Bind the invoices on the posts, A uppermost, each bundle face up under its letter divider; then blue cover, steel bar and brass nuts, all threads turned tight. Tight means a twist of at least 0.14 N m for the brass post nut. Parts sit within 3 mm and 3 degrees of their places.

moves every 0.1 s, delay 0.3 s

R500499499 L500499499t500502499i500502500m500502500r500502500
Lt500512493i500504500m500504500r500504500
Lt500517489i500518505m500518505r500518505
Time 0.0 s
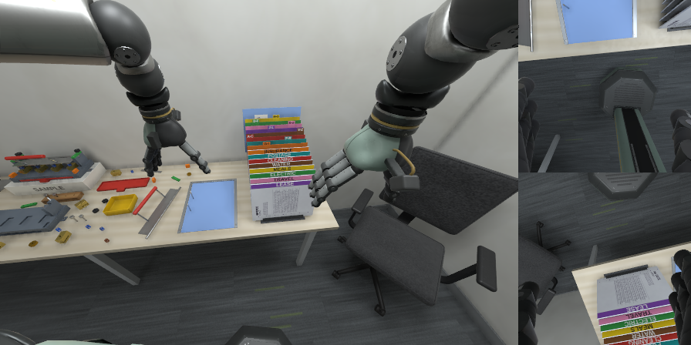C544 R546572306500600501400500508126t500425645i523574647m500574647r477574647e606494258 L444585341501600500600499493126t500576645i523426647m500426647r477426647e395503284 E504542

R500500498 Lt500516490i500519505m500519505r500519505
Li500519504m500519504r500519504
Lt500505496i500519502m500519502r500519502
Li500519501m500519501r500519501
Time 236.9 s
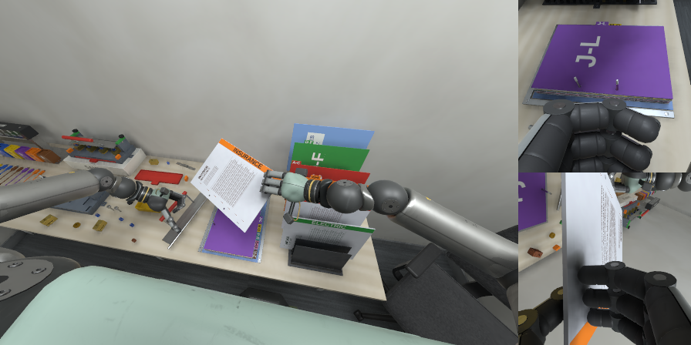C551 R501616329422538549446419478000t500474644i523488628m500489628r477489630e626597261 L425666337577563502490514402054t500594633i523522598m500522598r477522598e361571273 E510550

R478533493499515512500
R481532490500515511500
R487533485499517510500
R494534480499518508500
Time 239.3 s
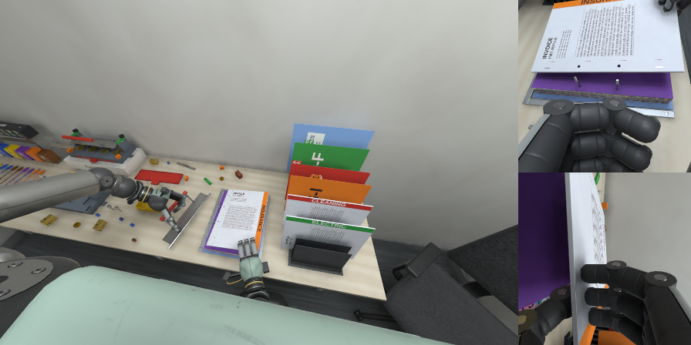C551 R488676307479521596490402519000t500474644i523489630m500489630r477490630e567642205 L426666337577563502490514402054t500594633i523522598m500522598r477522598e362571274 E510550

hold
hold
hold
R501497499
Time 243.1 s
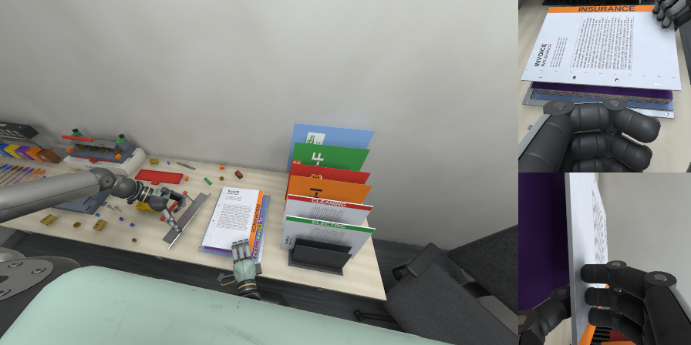C551 R482681307479512597491401511000t500474644i523489630m500490630r477490630e559643207 L426666337577563502490514402054t500594633i523522598m500522598r477522598e362571274 E510550

hold
R501501499500500501500
R501503499499500501500
R501504499498500500500
R500504499
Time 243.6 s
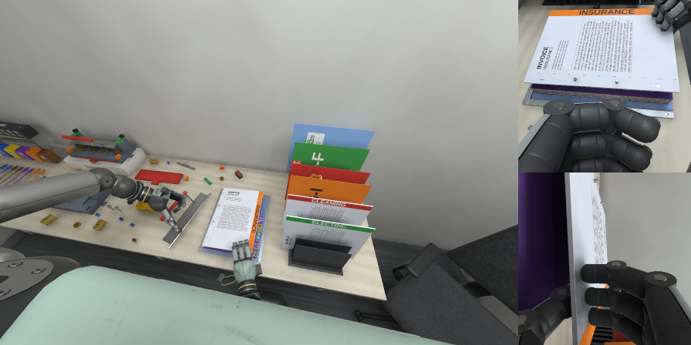C551 R482682307479512597491401511000t500474644i523489630m500489630r477490630e559643208 L426666337577563502490514402054t500594633i523522598m500522598r477522598e362571274 E510550

hold
R501500499500500500500
hold
hold
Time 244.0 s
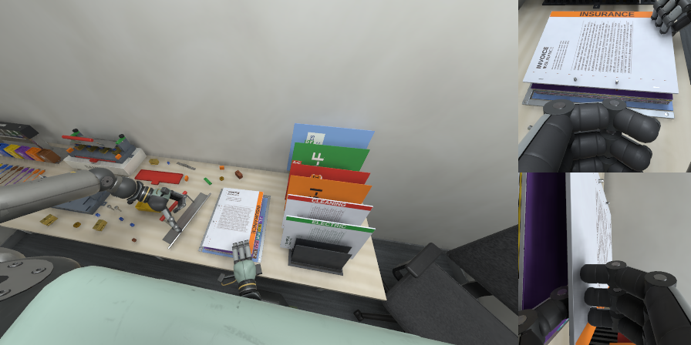C551 R481684307479515597492401513000t500474644i523489630m500489630r477489629e558643207 L426666337577563502490514402054t500594633i523522598m500522598r477522598e362571274 E510550

hold
Rt500525489i500498497m500498497r500498497
Rt500509497i500499499m500499499r500499499
Rt500499500i500499500m500499500r500499500
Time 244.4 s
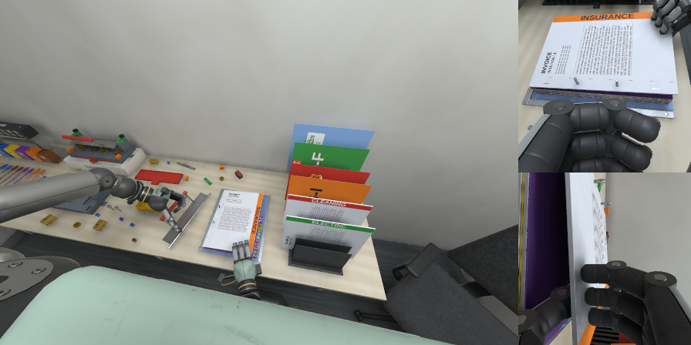C551 R482684307479516597491401514000t500474644i523489630m500489630r477490630e558643207 L426666337577563502490514402054t500594633i523522598m500522598r477522598e362571274 E510550

Ri500499500m500499500r500499500
R500500495t500499500i500500501m500500501r500501500
R499500490t500500499i500501500m500501500
R498499483t500498500i500509505m500509505r500509505
R498497477t500498500i500510506
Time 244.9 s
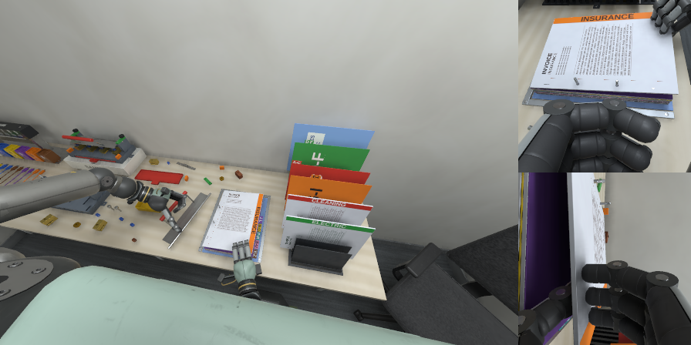C551 R482684307479516597492401514000t500472644i523490630m500490630r477490630e558643207 L426666337577563502490514402054t500594633i523522598m500522598r477522598e362571274 E510550

R503495474501499499500i500507504
R511493474502497496500i500502501
R526490478504494492500e540495495 L502499499
R538488481505491489500i500501500m500502501r500502501e556492500 L505498498
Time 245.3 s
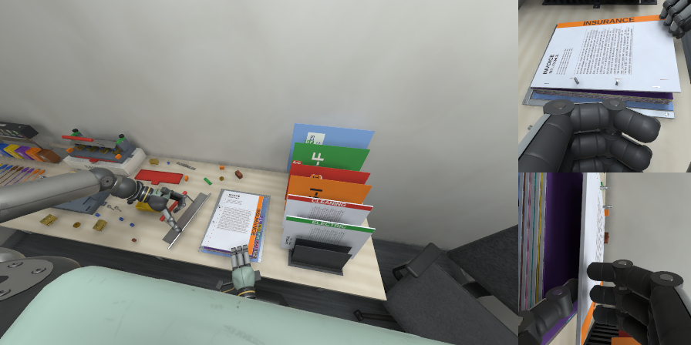C551 R481684301479515597491401514009t500469644i523497634m500496634r477496633e558643203 L426666337577563501490514402054t500594633i523522598m500522598r477522598e362571274 E510550

R545486482506490487500t500501500i500512506m500512506r500512507e564487502 L512493496501499499500
R546485483507490486500t500502500i500518509m500518509r500518509 L521488493501497497500
R548486484507489486500i500519508m500519508r500519508 L531483489502496496500
R549486486507489487500t500503500i500514505m500514505r500514505 L539480487503495495500
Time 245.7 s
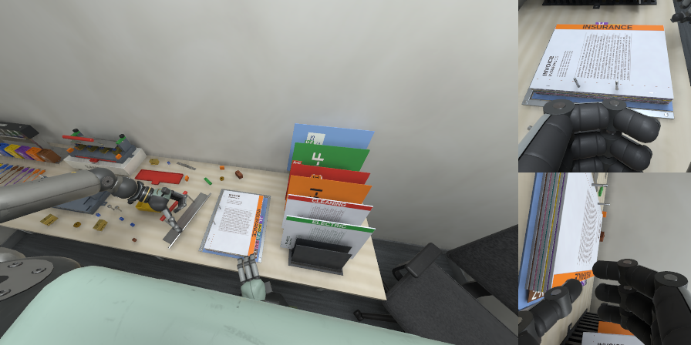C551 R491681291472514595479403508013t500469645i523499636m500499635r477499635e575640200 L427666337577563501490514402054t500594633i523522598m500522598r477522598e362571274 E510550

R551488488507490487500t500503500m500508503 L543480490503494495500
R552490490506490487500t500503501i500505502m500505502r500505502 L544483496503494495500
R552490490506490487500t500503500 L544491507503495495500
R553490491507490487500 L544499517503496495500
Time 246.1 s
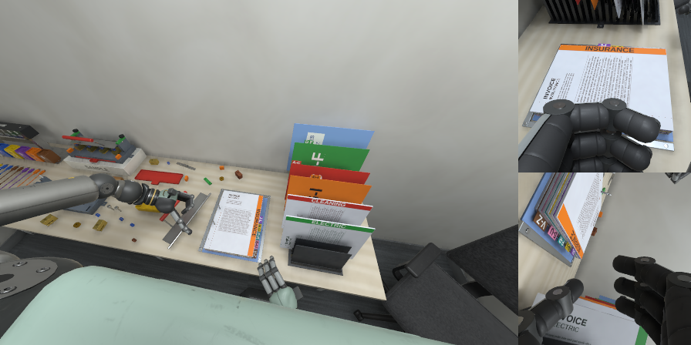C551 R511674284460512591459409494031t500470645i523519645m500519645r477519644e603629202 L439659333581559507496517402054t500594633i523522598m500522598r477522598e360567270 E510550

R553490491506490487500 L544504524503495495500
R552490491506490488500 L542507527502495496500
R552491490506491488500t500501500 L541507527502496496500
R551491490506491488500 L541506527503495496500e522528525
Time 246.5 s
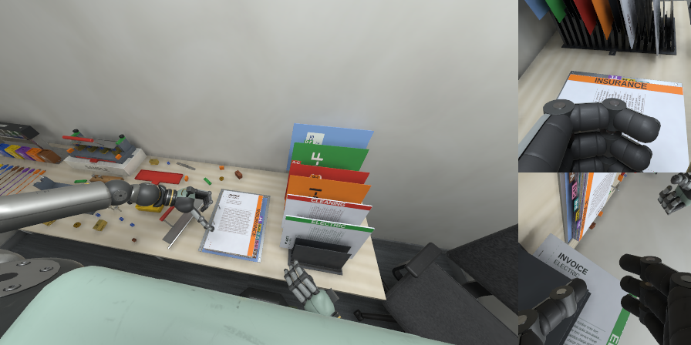C551 R533670280449513585443421478033t500473645i523523647m500523647r477523646e625610205 L459655336584552516505521402054t500594633i523522598m500522598r477522598e361572273 E510550

R551490490507490487500 L542507527503495496500
R552490491507490487500 L542507527503495496500
R552491495506490487500 L542508527503495496500
R551493499506490487500 L541508527503495496500
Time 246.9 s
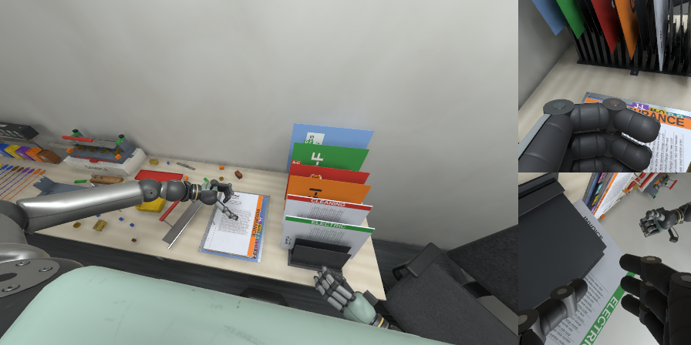C551 R556666276440517578434435463032t500474645i523523647m500523647r477523646e638588206 L477658349586546523514524404054t500594633i523522598m500522598r477522598e369586284 E510550

R551495503506490487500 L540508525502495496500
R552497508506490487500 L539507522502496496500
R551498510506490487500 L535508513502496497500e529520512
R550497513507490486500 L530508506502496497500e524517507
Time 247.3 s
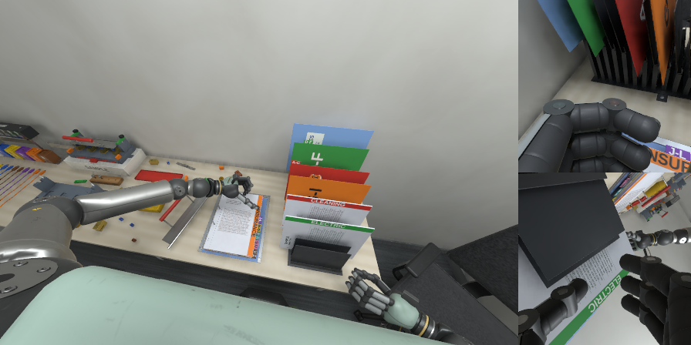C551 R578662273432524570429453447032t500474645i523523647m500523647r477523646e643570208 L496662361587539531522526406054t500594633i523522598m500522598r477522598e382599293 E510550

R544496517506490487500 L520506500502497498500e517513502
R537495523505491488500 L511504497501498498500e510509499
R525493534505493490500 L504501498501498499500
R515491543504494491500
